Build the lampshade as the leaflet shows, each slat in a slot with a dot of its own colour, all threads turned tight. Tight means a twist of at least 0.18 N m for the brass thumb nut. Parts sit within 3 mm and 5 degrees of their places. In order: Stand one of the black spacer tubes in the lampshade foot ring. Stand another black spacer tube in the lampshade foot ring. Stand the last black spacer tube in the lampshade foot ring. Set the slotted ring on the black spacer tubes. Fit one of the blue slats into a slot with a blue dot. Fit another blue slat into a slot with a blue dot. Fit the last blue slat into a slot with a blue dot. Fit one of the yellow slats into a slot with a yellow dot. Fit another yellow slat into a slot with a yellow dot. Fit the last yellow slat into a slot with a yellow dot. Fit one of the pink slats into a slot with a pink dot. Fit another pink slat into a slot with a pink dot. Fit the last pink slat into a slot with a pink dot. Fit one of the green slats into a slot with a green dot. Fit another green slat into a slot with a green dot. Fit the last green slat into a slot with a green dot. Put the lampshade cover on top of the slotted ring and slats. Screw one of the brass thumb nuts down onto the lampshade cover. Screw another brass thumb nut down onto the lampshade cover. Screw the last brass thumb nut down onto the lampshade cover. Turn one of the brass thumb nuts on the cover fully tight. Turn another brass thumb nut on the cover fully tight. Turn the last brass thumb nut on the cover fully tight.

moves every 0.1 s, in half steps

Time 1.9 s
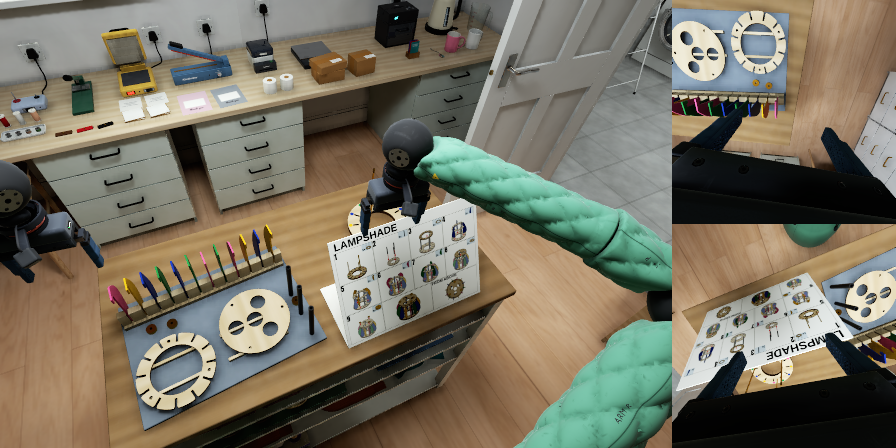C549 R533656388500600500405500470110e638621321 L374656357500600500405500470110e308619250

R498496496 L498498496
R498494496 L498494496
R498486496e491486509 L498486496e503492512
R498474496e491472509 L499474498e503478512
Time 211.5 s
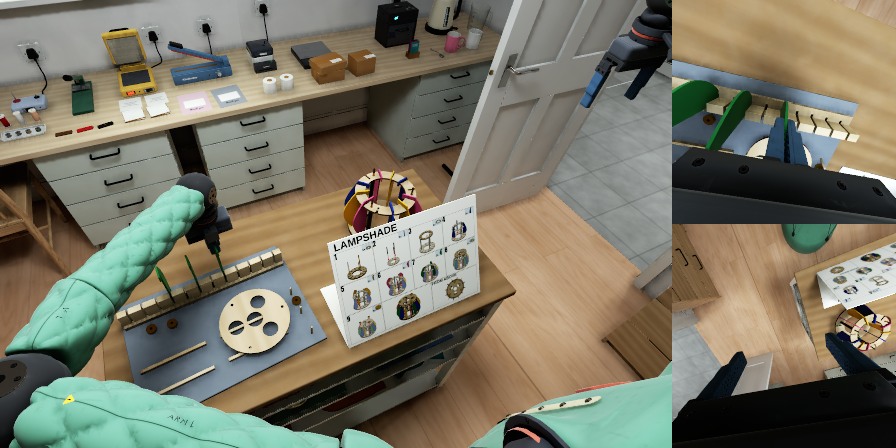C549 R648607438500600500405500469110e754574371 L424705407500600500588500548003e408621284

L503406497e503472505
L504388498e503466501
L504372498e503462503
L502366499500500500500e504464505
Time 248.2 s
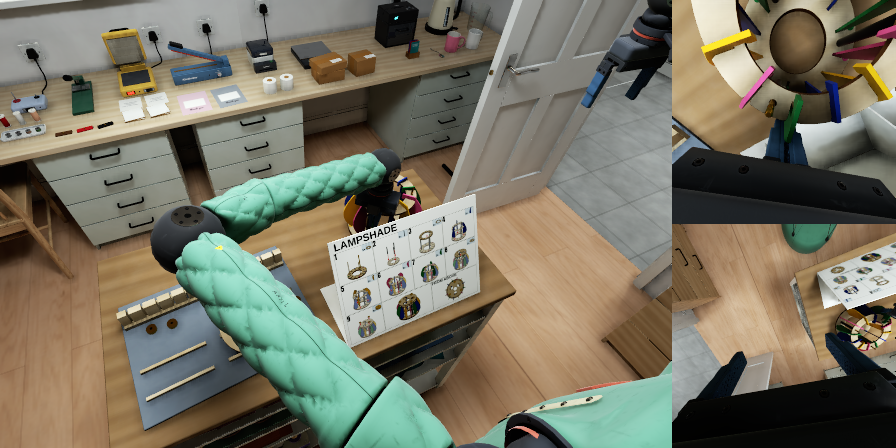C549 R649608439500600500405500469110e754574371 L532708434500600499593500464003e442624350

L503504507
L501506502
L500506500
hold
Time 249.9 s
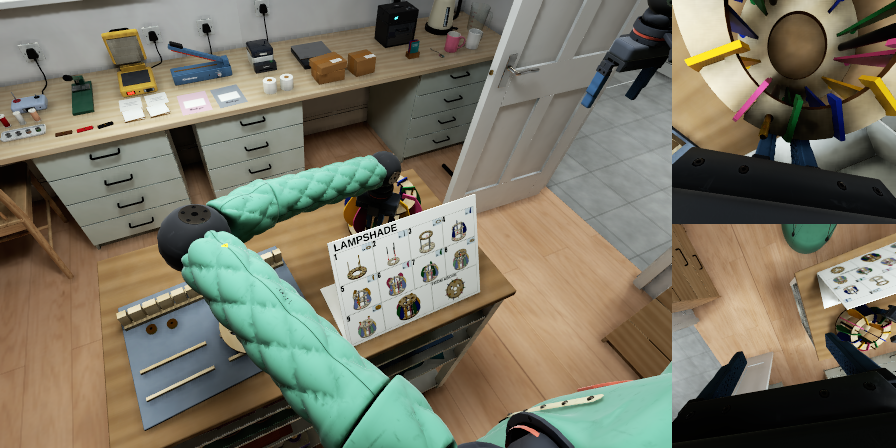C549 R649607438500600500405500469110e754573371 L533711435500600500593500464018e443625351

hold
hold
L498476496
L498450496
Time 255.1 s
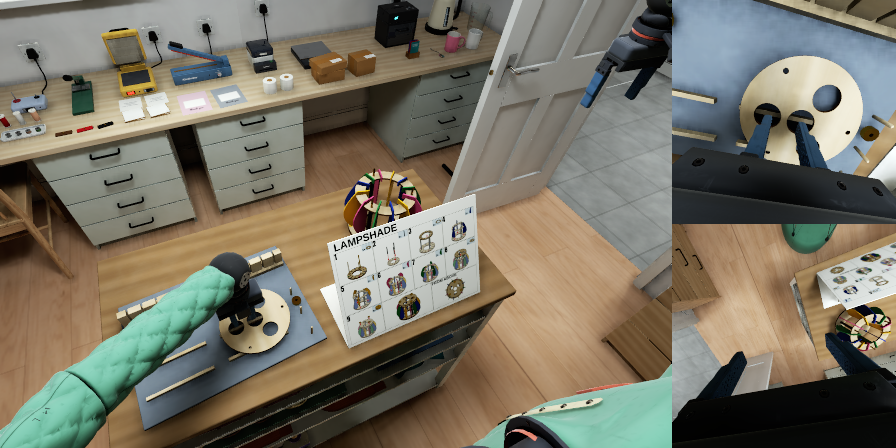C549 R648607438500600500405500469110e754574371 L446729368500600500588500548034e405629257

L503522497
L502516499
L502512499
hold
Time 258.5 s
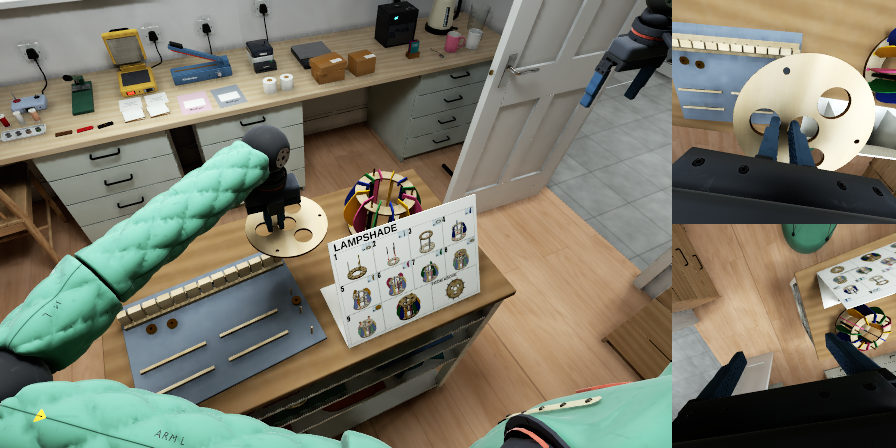C549 R648607439500600500405500469110e754574371 L472664394500600499595500533014e409609284

L584498582502518499500e538478626
L585500584502518499500
L585502584503516501500
L583500585503516501500
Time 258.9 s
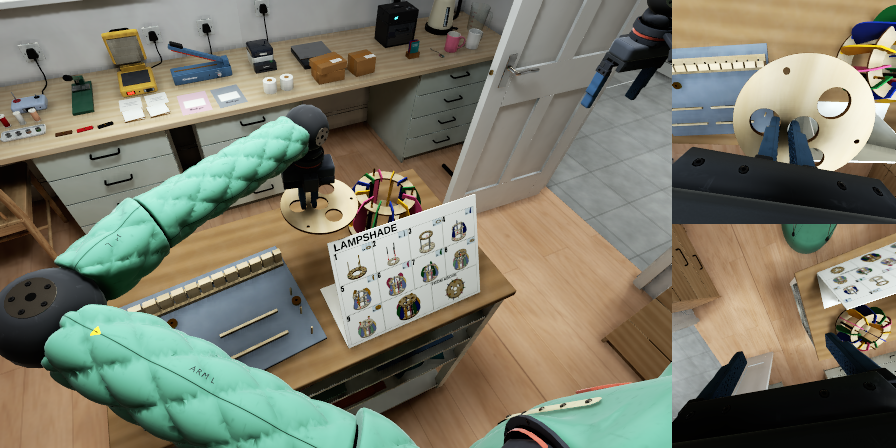C549 R648607438500600500405500469110e754574371 L490664412500600500598500521014e417606308

L582500583502516499500e558494616
L583500585500516500500e565492617
L582500583500516500500e570496613
L582500583502518499500e571506606
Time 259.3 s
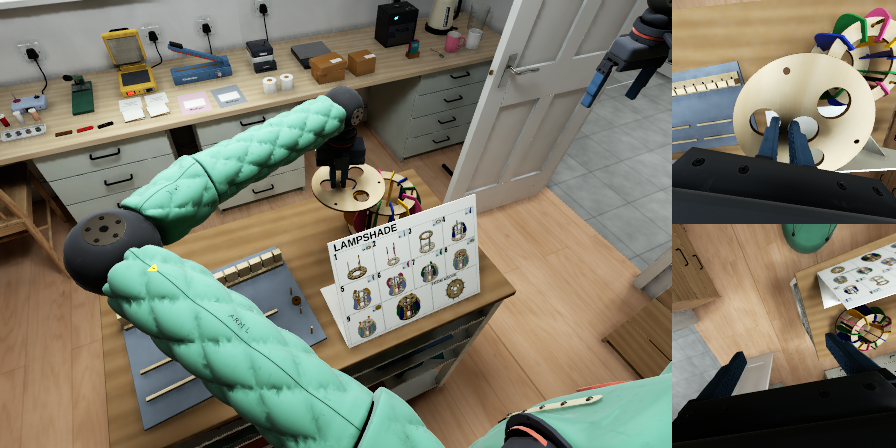C549 R649607438500600500405500469110e754574371 L507665430499600499600501509014e429603331

L582500581502518499500e576506602
L583500585502516499500e582506601
L581500584502516499500e587508598
L580506582502518499500e589516593
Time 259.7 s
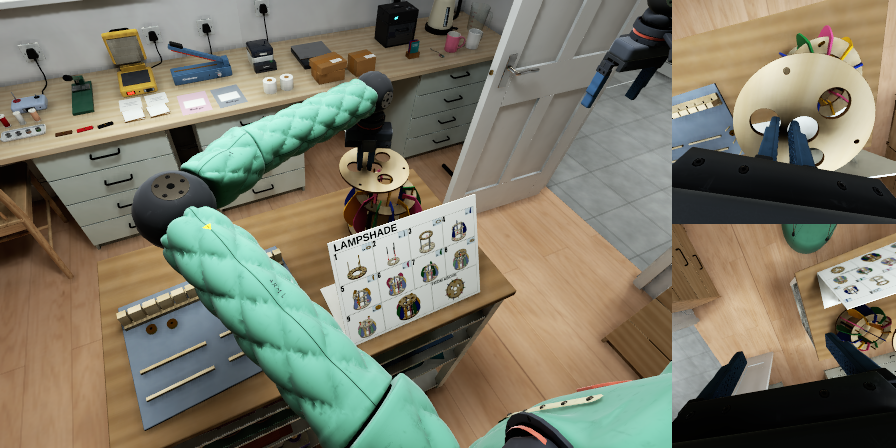C549 R649608438500600500405500469110e754573371 L524666448500600500600500497014e444603349

L575518576503516501500e589522587
L552554551503510501500e564538563
L525584526e539554541
L503596507e521562526
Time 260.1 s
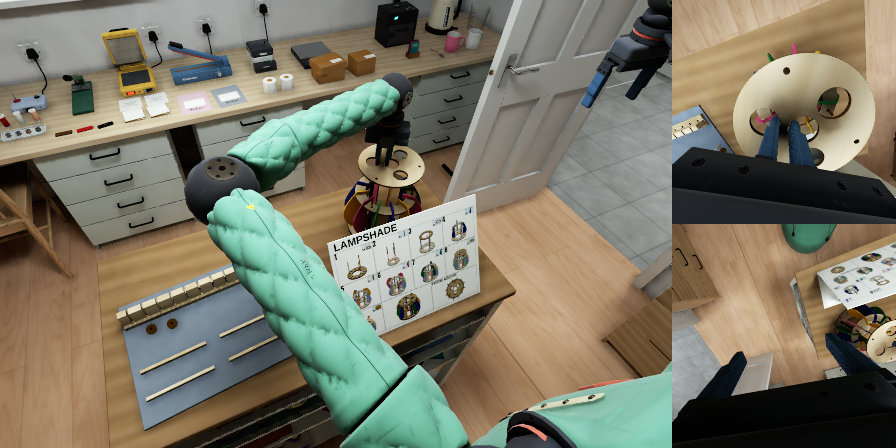C549 R649608439500600500405500469110e754573371 L536676460499600500599501489014e456609361

L496580500e516552519
L496554495e514538516
L500532496e512526512
L500512496e511518510
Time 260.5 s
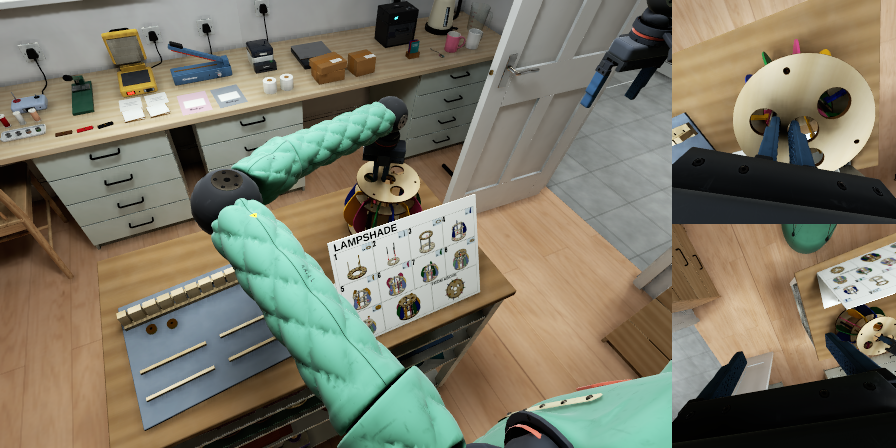C549 R648607438500600500405500469110e754573371 L536689460499600500599501489014e456616362

Le510508508
hold
hold
hold
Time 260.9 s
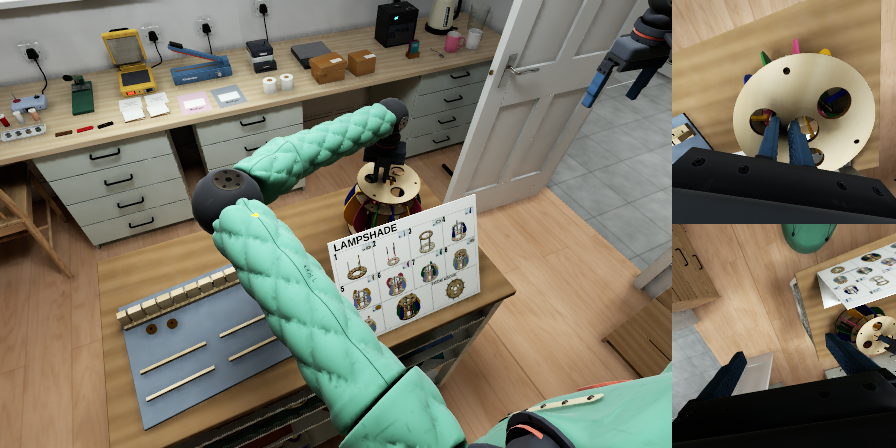C549 R649607438500600500405500469110e754573371 L536690460499600501599501489014e456615362

hold
L497496497
L497498497
L497498497
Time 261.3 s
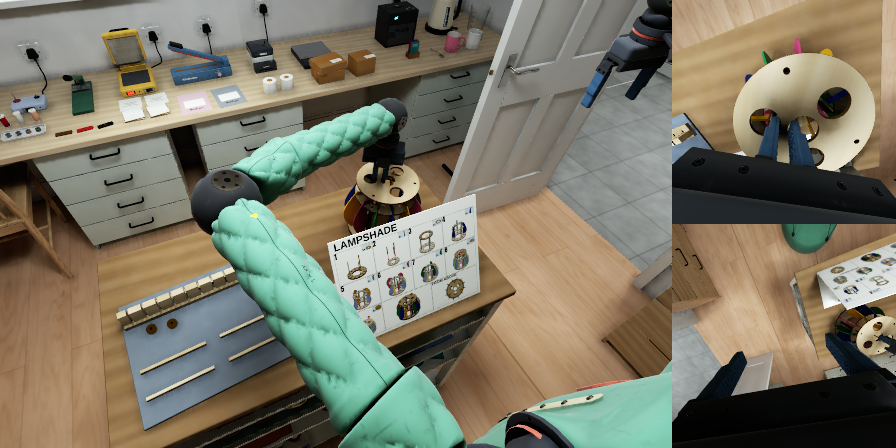C549 R649607438500600500405500469110e754573371 L536690460499600501599501489014e456616362

hold
hold
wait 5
L500494496
hold
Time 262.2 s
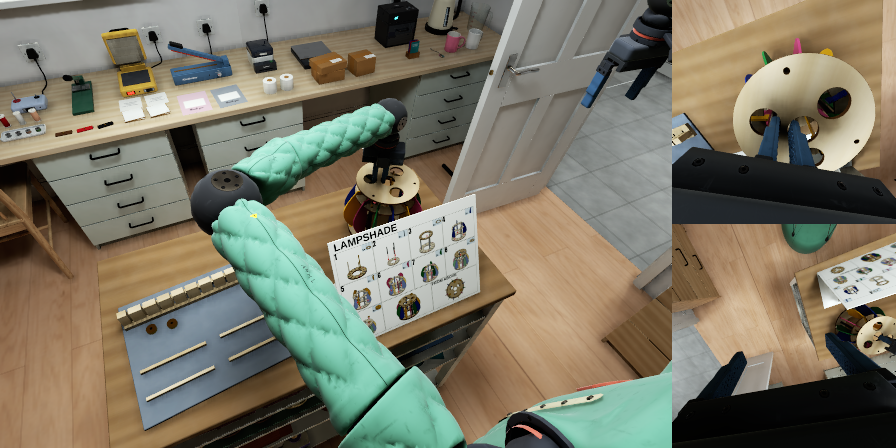C549 R649607438500600500405500469110e754573371 L536690460499600501599501489014e456616362

hold
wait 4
L497504499499500498500
L497512499
L497516499499502498500
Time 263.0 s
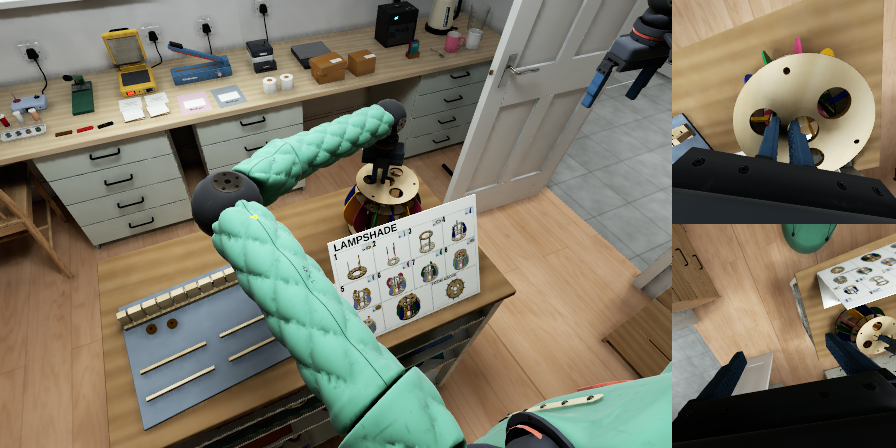C549 R649607438500600500405500469110e754573371 L536691460500600500599500489014e456617362

L499514498
L498514496
L500512496
L498516496
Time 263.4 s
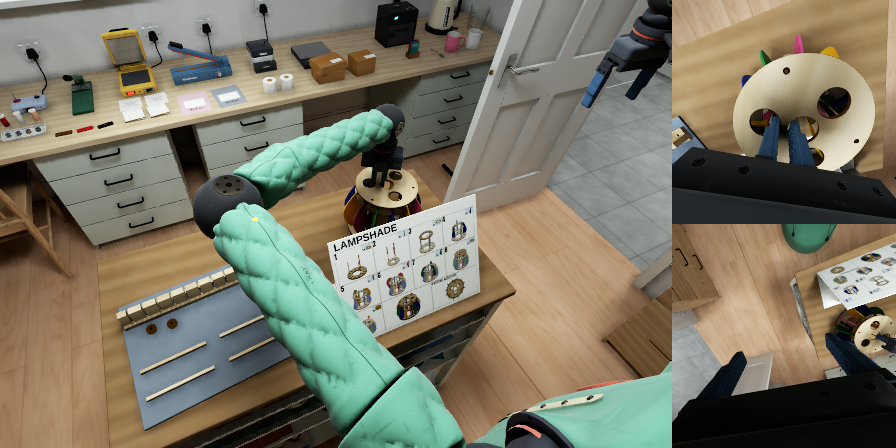C549 R649607438500600500405500469110e754573371 L536695460500600500599500488014e456619363

L499516498
L498510496
hold
hold
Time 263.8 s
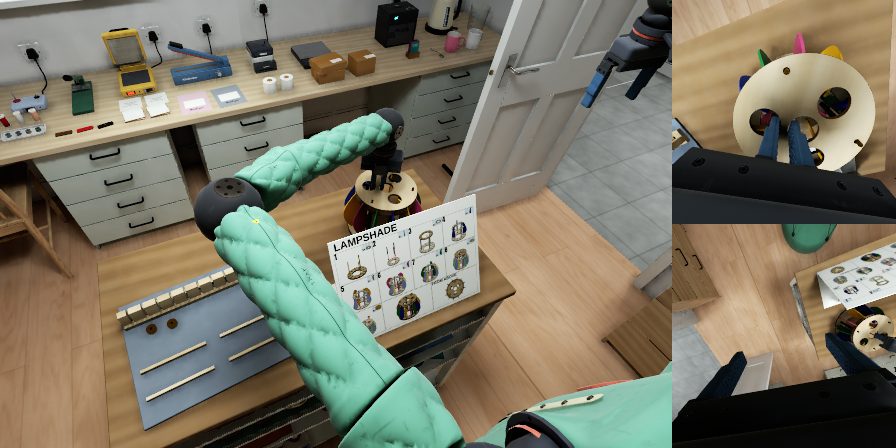C549 R649607438500600500405500469110e754573371 L536697460500600500599499488014e456620363

hold
L499500498500500500512
hold
hold
hold
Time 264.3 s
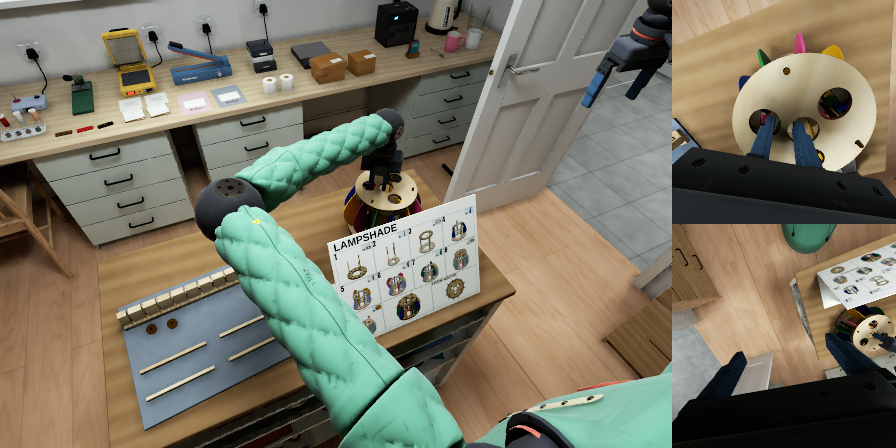C549 R649607438500600500405500469110e754573371 L536698461500600500599499488026e456621363

hold
hold
L497474495
L494452492500498500500e506482504
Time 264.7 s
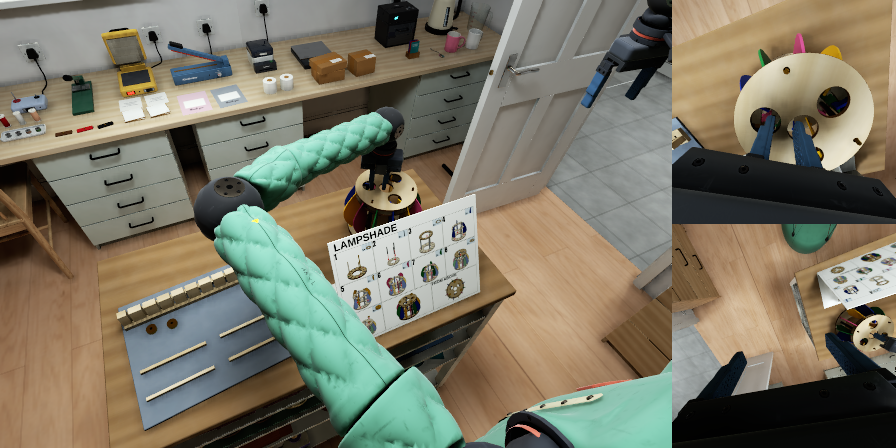C549 R649607438500600500405500469110e754573371 L535695460500600500599500488026e456620363

L486436480500486500500e495470494
L479440468500472500500
L469454461500454500500
L467472458500440500503
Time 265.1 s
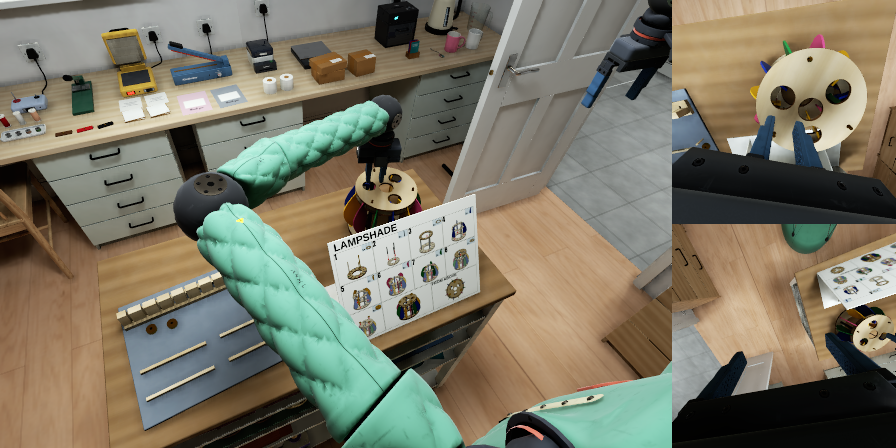C549 R649607438500600500405500469110e754573371 L531685454500600500599500513026e451613358

L466486454500432500500e473496475
L461492450500430500500e468494469
L460496446500430500500e466492465
L459498444499430498500e465498463
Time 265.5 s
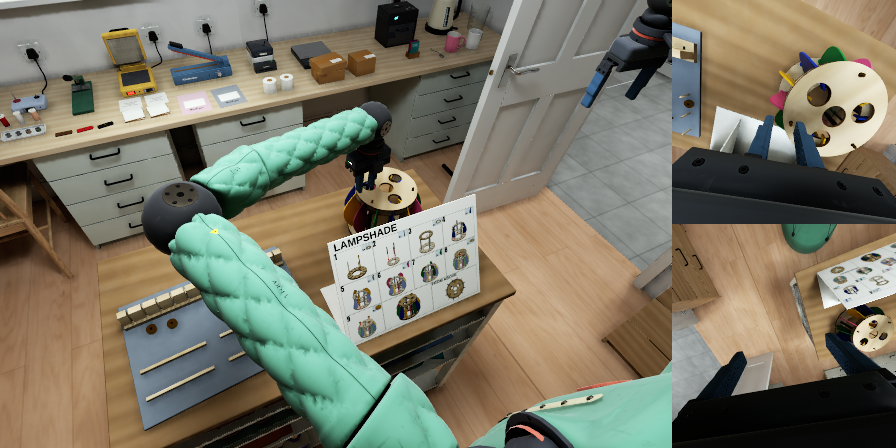C549 R649607438500600500405500469110e754573371 L523684444500600500581500558029e442611349

L458498442499430498500e465504461
L456496443500428500503e467502462
L459498444498430501500e470500463
L460498446498430501500e472500464
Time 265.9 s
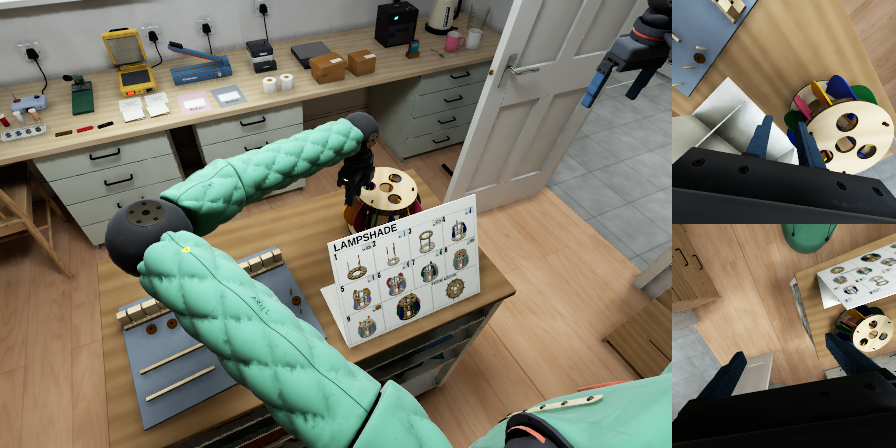C549 R649607438500600500405500469110e754573371 L515683433500600500543500590032e434609339

L459498444500430500500e470502459
L458498442500430500500e468502455
L459496444499430498500e471502456
L457496445499430498500e474502457
